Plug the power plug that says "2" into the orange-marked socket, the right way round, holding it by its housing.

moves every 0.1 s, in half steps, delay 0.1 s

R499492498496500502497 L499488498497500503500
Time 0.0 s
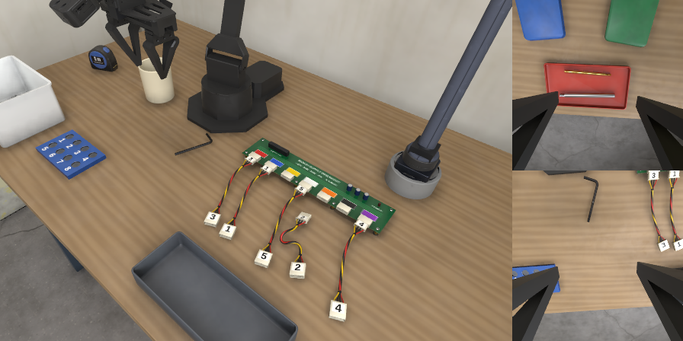C545 R458580384501600502577500436066 L613582224501600502577500436066

R510498493498500501500
R528510483499498498496
R552522470501498497500
R577532457503496497497
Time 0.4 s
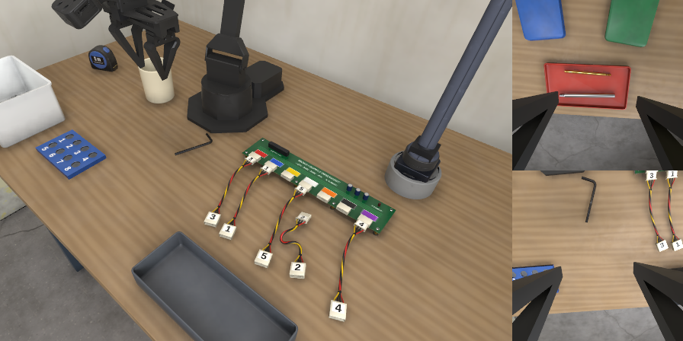C545 R461581382501600502577500436060 L613582224501600502577500436066

R593540448505494496500
R601546442505492496497
R606548437503492497500
R608546432500492496497
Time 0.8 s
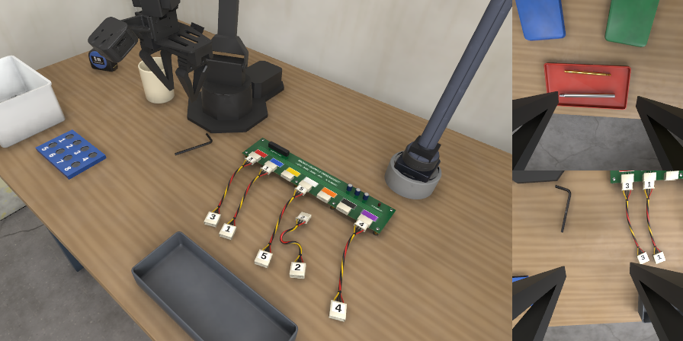C545 R475588374503600505579501438054 L613582224501600502577500436066

R611544430499492494500
R616544431501492493496
R617542428501492493500
R618546430501490493500
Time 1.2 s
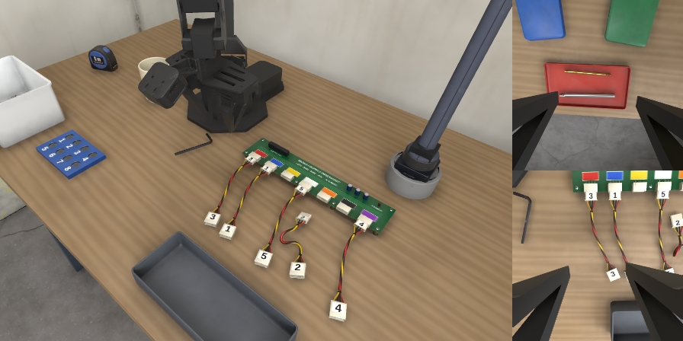C545 R490596365506600508581500441047 L613582224501600502577500436066

R614550432503490492500
R611554435502490490494
R603554441504490489500
R592548450504488489497
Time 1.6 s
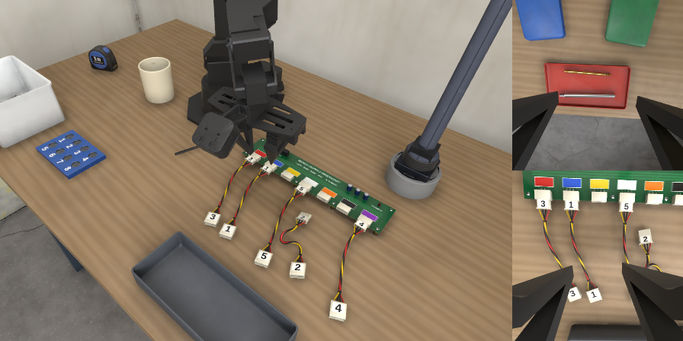C545 R510607355510599513584499446041 L613582224501600502577500436066

R573540463504490489500
R553534472501494493497
R533528481
R519524489499498498500
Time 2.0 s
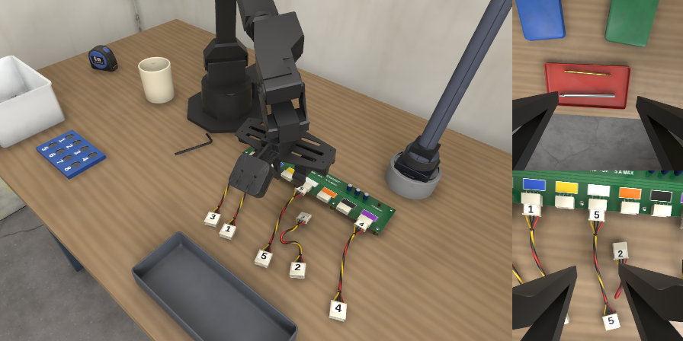C545 R519615351512598517586498449035 L613582224501600502577500436066

R511516495
hold
hold
hold
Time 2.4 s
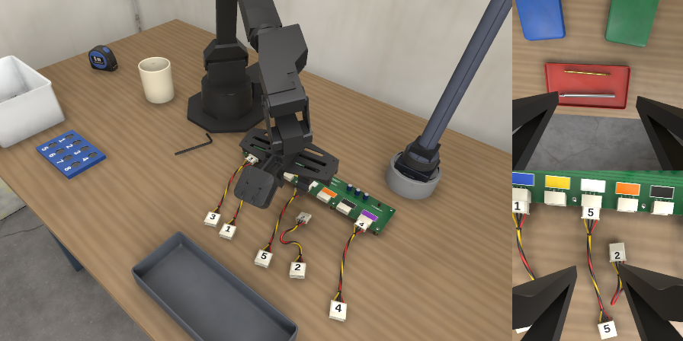C545 R519618351512598517586498449035 L613582224501600502577500436066

R505496498498498496500
R510502483495496494500
R513514470492494486500
R518534466490492483500
R518550468490492478500
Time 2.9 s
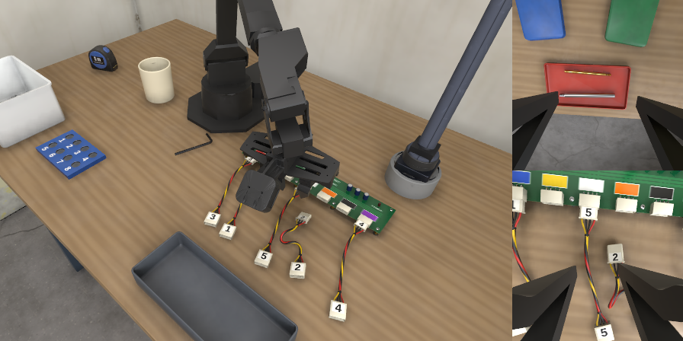C545 R520619350514597518587496451035 L613582224501600502577500436066

R520552480492494482500
R521548493495496489500
R516532497
R513518499
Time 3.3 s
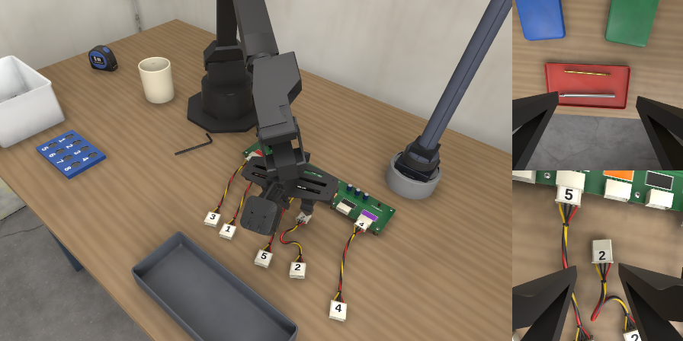C545 R523628347523596515588486455035 L613582224501600502577500436066

R511506500
R508500499
hold
hold
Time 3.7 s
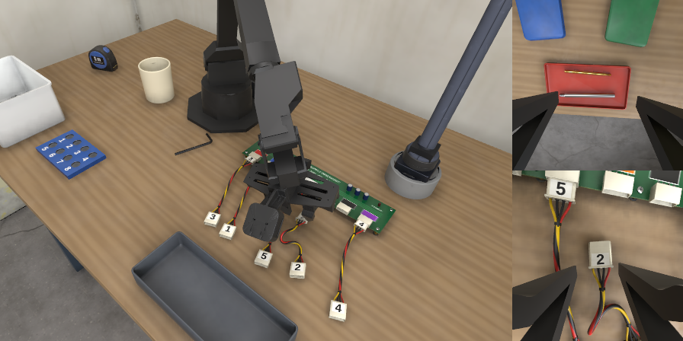C545 R524631347523596515588486455035 L613582224501600502577500436066

R509500496496496495500
R513506494493496494500
R514510496495496494500
R511510500
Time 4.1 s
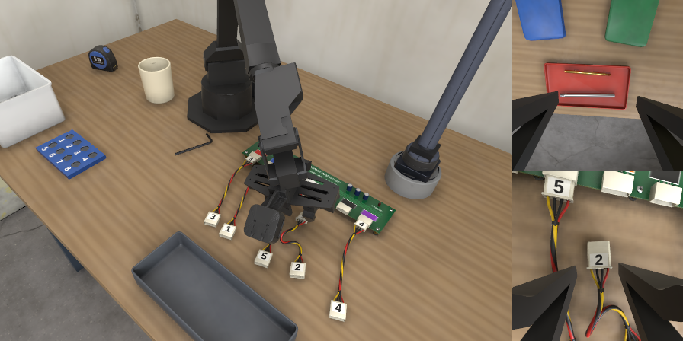C545 R525632346524596514588484456035 L613582224501600502577500436066

R509508500
R509504500497498499500
hold
R506496499
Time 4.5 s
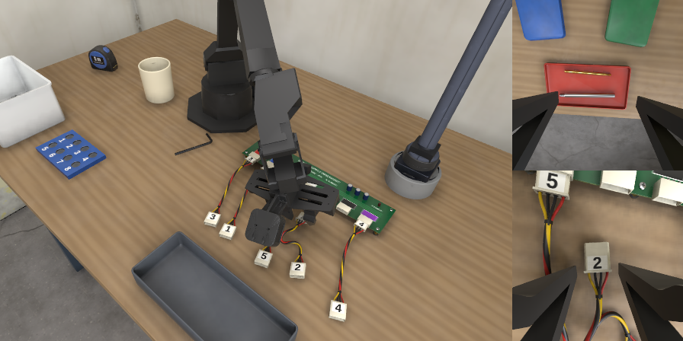C545 R526634346525596513588483456035 L613582224501600502577500436066

hold
R504494498497498499465
hold
hold
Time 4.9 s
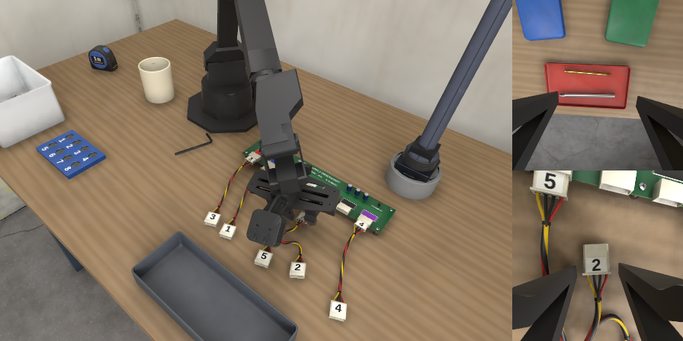C545 R526634347525596513588483456028 L613582224501600502577500436066

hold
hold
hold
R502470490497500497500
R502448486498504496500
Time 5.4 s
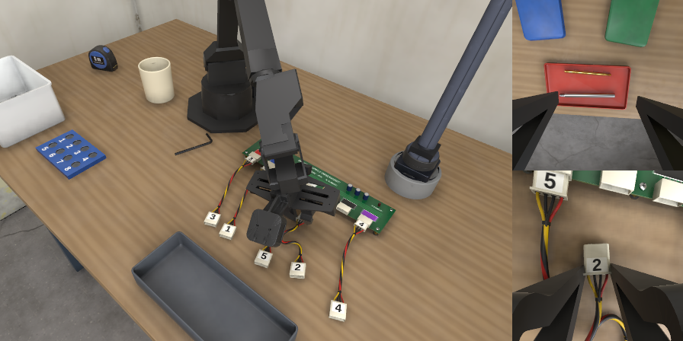C545 R526634347525596513588483457021 L613582224501600502577500436066

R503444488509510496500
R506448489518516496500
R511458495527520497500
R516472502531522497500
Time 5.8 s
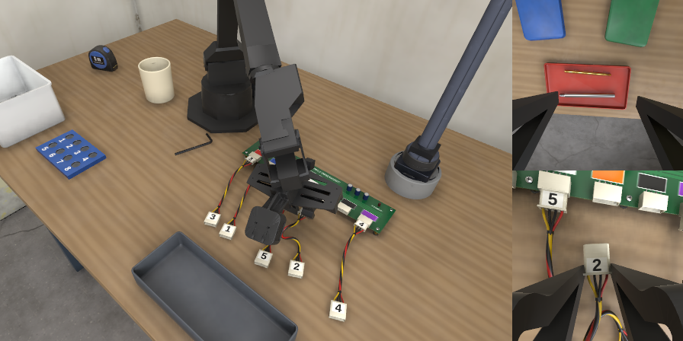C545 R526629347527594522585487450022 L613582224501600502577500436066

R519482503531520497500
R519486503527518497500
R517490503521514497500
R517492503514510498500
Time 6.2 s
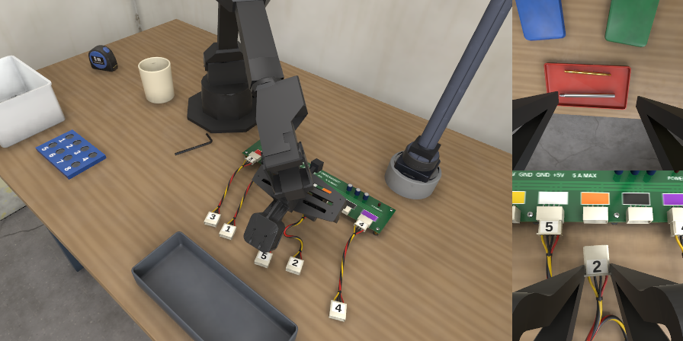C545 R529628349530589534581496441021 L613582224501600502577500436066

R515498504508506499500
R514502507504504498500
R513500505
R511498504
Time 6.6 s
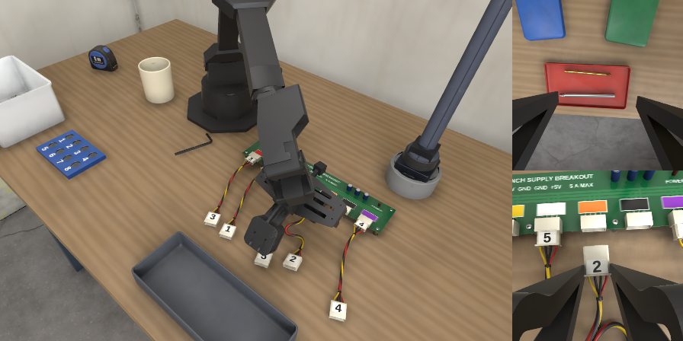C545 R530630351531587538578499438021 L613582224501600502577500436066

hold
hold
hold
hold
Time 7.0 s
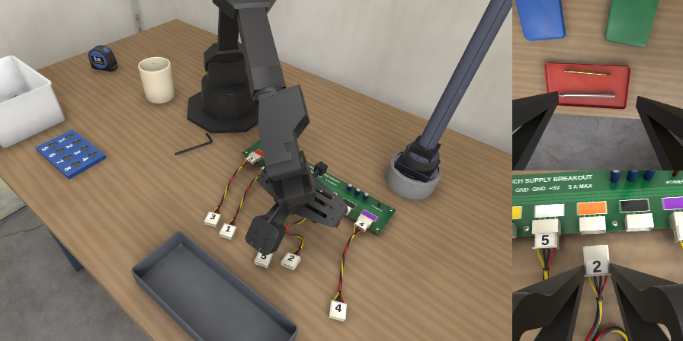C545 R531630351531587538578499438021 L613582224501600502577500436066

R504490500490500507500
R503488501482500513500
R505486502478500514500
R509478500476500511500
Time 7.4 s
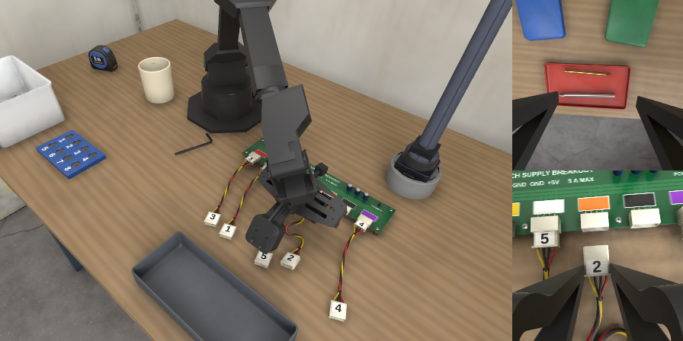C545 R530631352528589536578501438021 L613582224501600502577500436066

R512478501
R512478503
R513478505493502499500
R512478503
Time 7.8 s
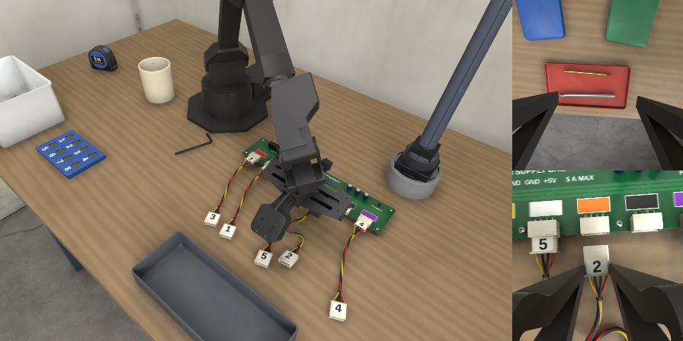C545 R531631353524592530578500438021 L613582224501600502577500436066

hold
R508476499
hold
hold
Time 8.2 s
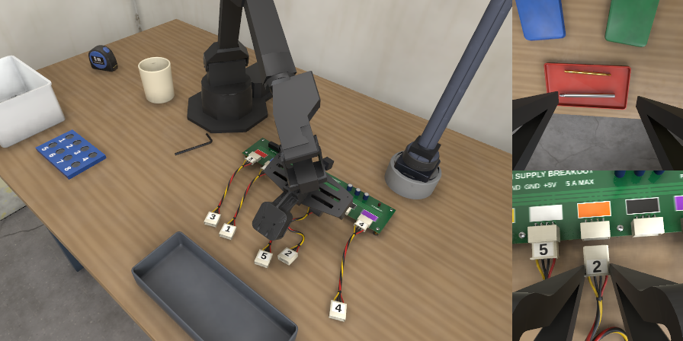C545 R532631353524592530578500437021 L613582224501600502577500436066

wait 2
R507478497493500499500
R510478498
R512478501
R515478504
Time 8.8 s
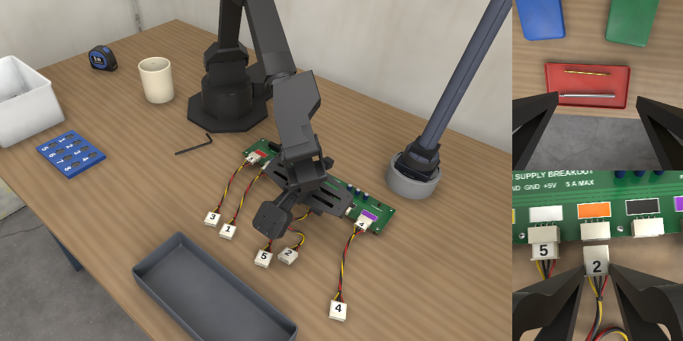C545 R532631354524593530578500437021 L613582224501600502577500436066

R516478506
R518478507
R521478508497498497500
R524478514498496496500
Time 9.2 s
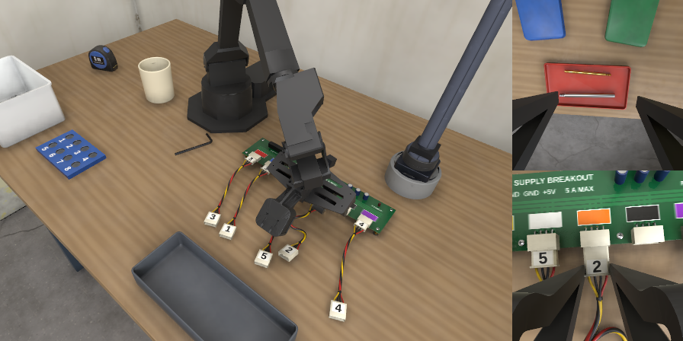C545 R533631355523593529578500437021 L613582224501600502577500436066

R525478513
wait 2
R536488526503490497500
R546494539506486495500
R558490546506482495500
R568484553506480493500
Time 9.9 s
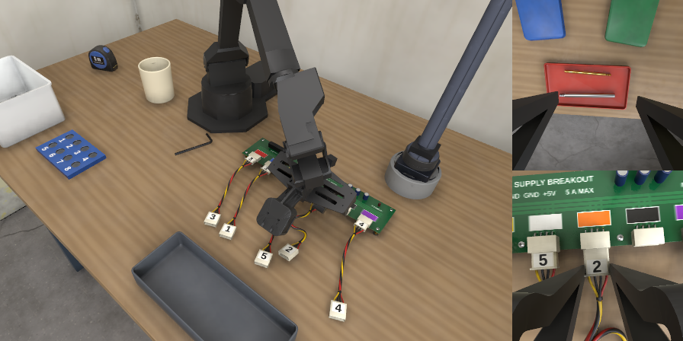C545 R533631355523593530578501437021 L613582224501600502577500436066

R571486551506478493500
R578488553506472493500
R597488575511466491500
R610488595516466491500
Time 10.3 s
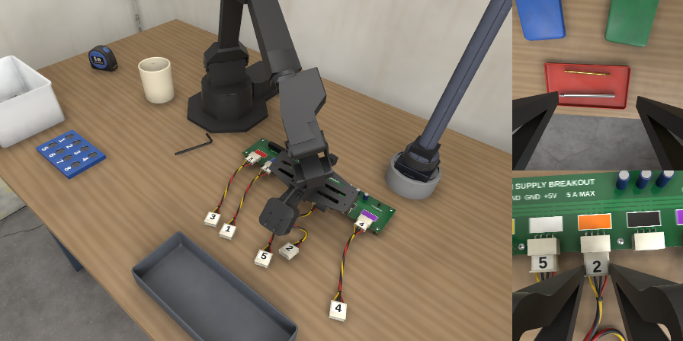C545 R534631355523593530579500439021 L613582224501600502577500436066

R589486581514482492500
R567486566510496493500
R577484579515494493500
R592484593516484493500
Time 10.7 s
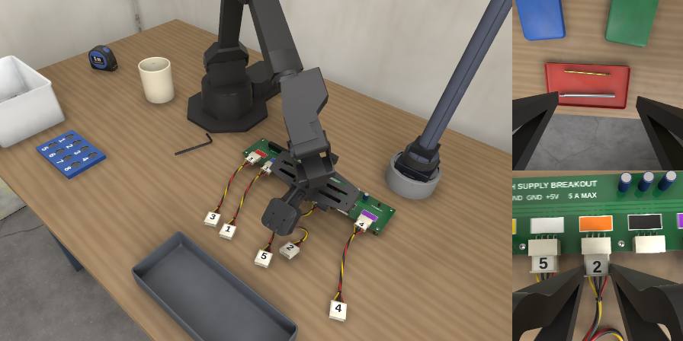C545 R534631356522593530580501440021 L613582224501600502577500436066

R587486573514476492500
R583488553509470491500
R598486568511464491500
R611484586515464489500
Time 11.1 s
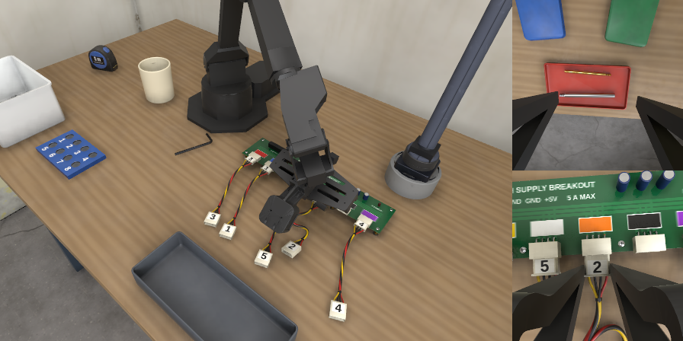C545 R534631356522593530579501438021 L613582224501600502577500436066

R588480575511480491500
R567478562507496492500
R578476577512494492500
R591478591514488492500
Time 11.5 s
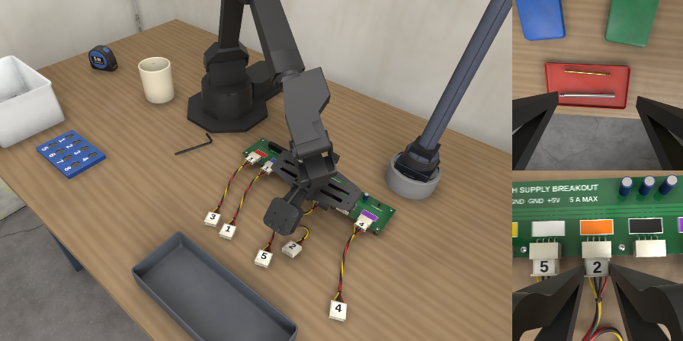C545 R534631356521593531580501440021 L613582224501600502577500436066

R579482570511482491500
R563488544506480493500
R558490537
R558490536
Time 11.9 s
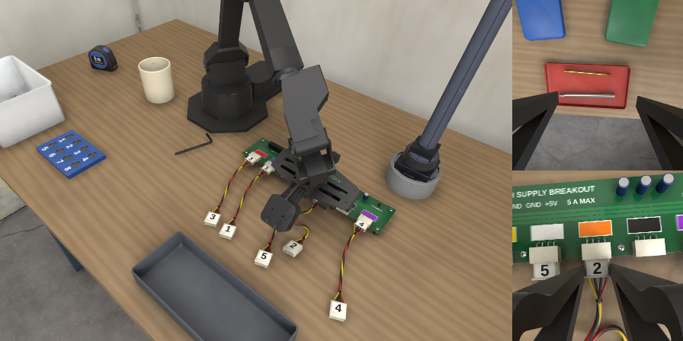C545 R534631357522593530578501438021 L613582224501600502577500436066

hold
hold
R565490539503478492500
R576490547503472492500
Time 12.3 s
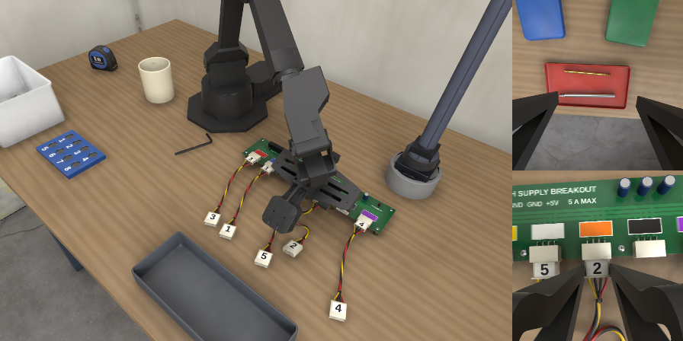C545 R534631357522592531579502439021 L613582224501600502577500436066

R596490569507468490500
R610490589511468491500
R591486576511482491500
R569482561510496493500
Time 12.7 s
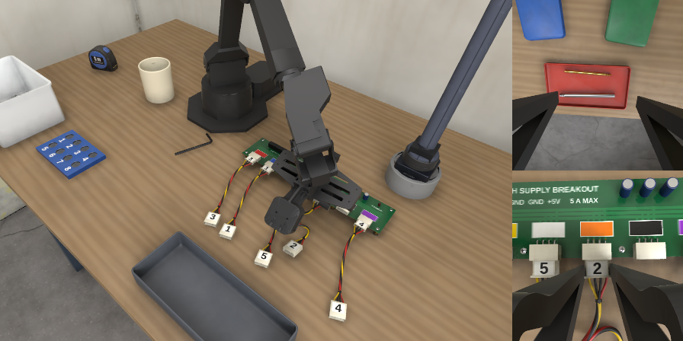C545 R534631357521593531581501442021 L613582224501600502577500436066

R581482578512492492500
R592482593516486491500
R580486571511480491500
R562492547507480492500
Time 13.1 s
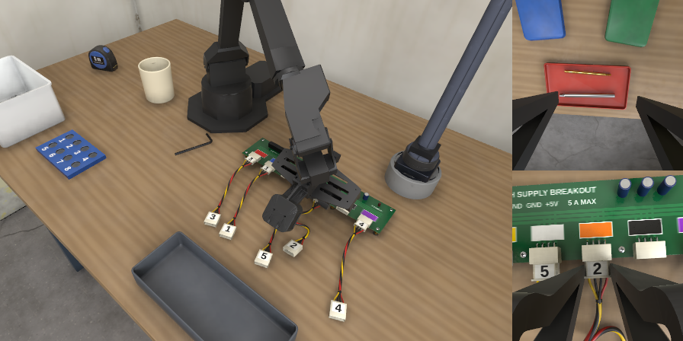C545 R535631357522593530579501438021 L613582224501600502577500436066

R557492540506480493500
R557492538
hold
hold
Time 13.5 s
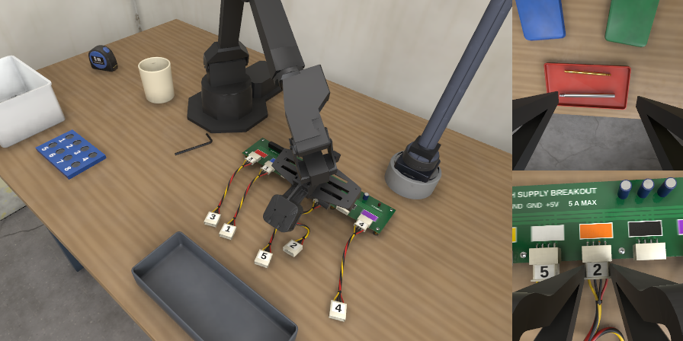C545 R535631357522593530580501439021 L613582224501600502577500436066

R530486517500492496500
R505480496495500498500
R488480483491504500500
R478480475489506500500
R474480472
hold
hold
R488480483491504500500
R500480491495500498514
R504480494
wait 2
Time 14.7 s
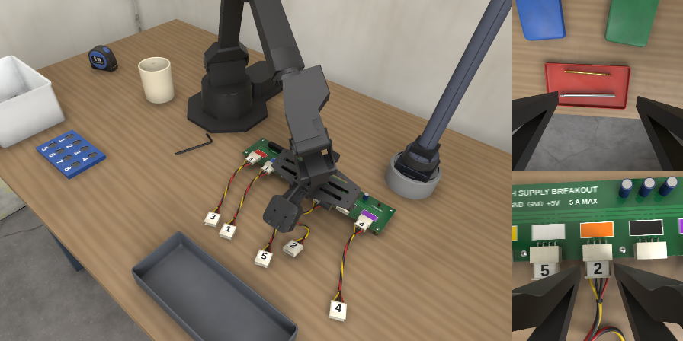C545 R535631357522593530580501440033 L613582224501600502577500436066

R506476493
R503468488493500499500
R503456481
R500440476490502498500
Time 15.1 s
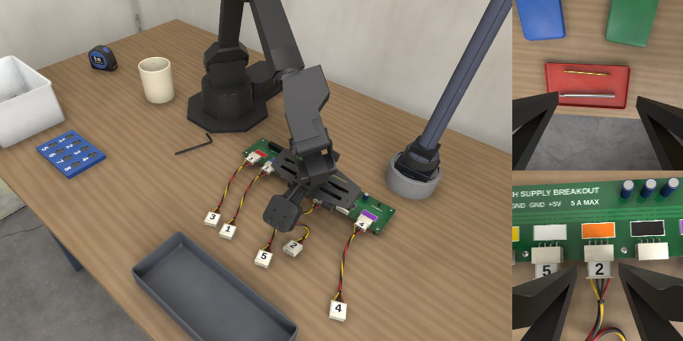C545 R534631357521593531580502440035 L613582224501600502577500436066

R498422475
R494404476
R492390477
R494386481
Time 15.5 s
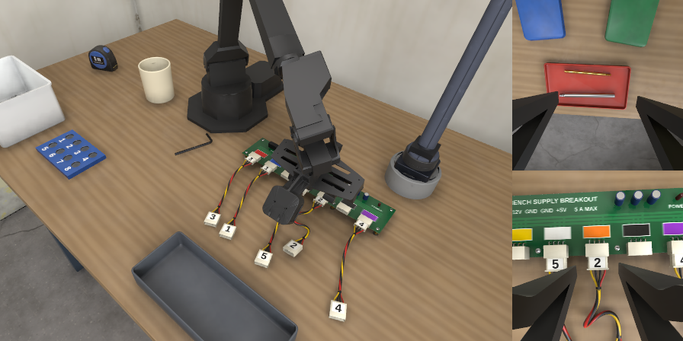C545 R534623355521593530580501440035 L613582224501600502577500436066

R496392482
R498408486
R498424490
R499442492
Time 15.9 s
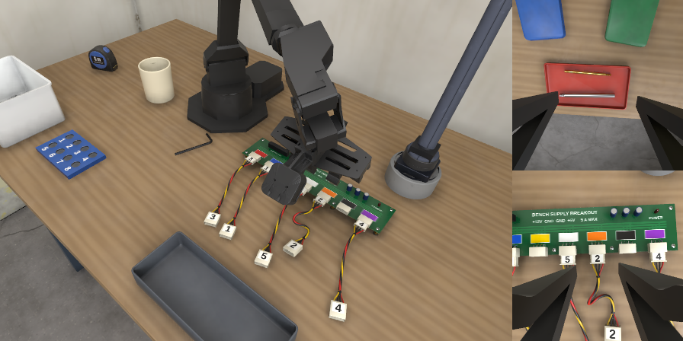C545 R533611354521593530580501440035 L613582224501600502577500436066

hold
hold
hold
hold
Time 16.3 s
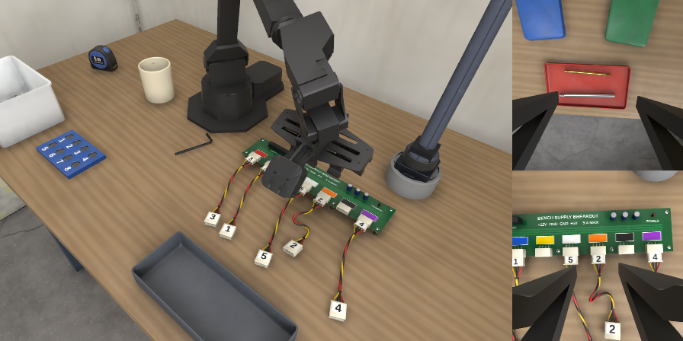C545 R533609355521593530580501440035 L613582224501600502577500436066

hold
hold
hold
hold
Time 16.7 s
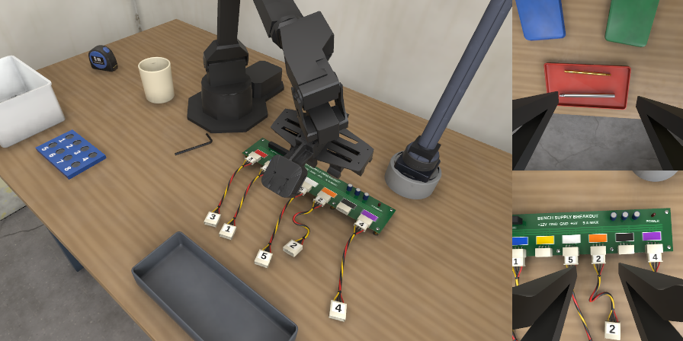C545 R533609355521593530580501440035 L613582224501600502577500436066

hold
hold
hold
hold
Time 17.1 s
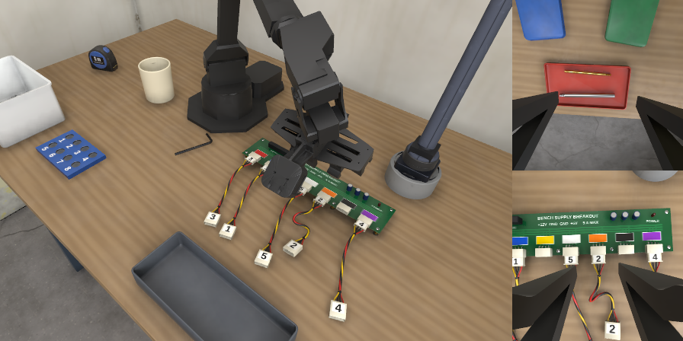C545 R533609355521593530580501440035 L613582224501600502577500436066

done
